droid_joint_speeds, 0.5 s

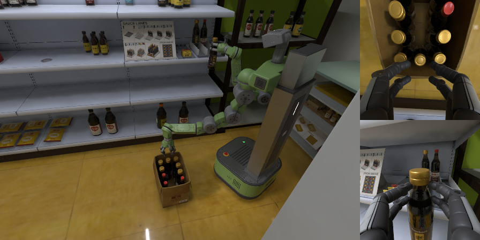R joints -44 17 70 79 92 102 -110, 565 -24 1048, 98 -21 -4, -21 -98 0, 24, tips 18 -19 145, 18 20 145, -18 32 146, -18 -30 146. L joints 49 12 32 42 32 -104 -129, 398 560 329, 0 0 -100, 39 92 0, 39, tips 18 27 147, 18 -27 147, -18 -27 147, -18 28 147. Torso joints 315. Base. Camera -497 1189 1489, 61 -51 -60, -62 -78 3

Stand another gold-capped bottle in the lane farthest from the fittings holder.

[0.26, 0.39, 0.23, -0.32, -0.06, 0.24, -0.37, 0.93, 0.000, 0.000, 0.000, -0.001, 0.001, 0.002, 0.000, 0.000, 0.000, 0.000, 0.000, 0.000, 0.01, 0.01, -0.01, -0.01, -0.01, 0.01, 0.01, 0.69, 0.000, 0.000, 0.000, 0.000, 0.000, 0.000, 0.000, 0.000, 0.000, 0.000, 0.000, 0.000, 0.000, 0.000, 0.000, 0.000]
